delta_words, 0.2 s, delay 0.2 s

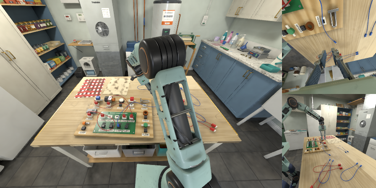R 89 475 541, 49 87 0, -1 1 100, 24. Base. Camera 675, 0 68 74, 100 0 0

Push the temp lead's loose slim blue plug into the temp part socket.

R right 18 down 15 away 6 tipaway 1 ccw 6 tipright 2 B500500500
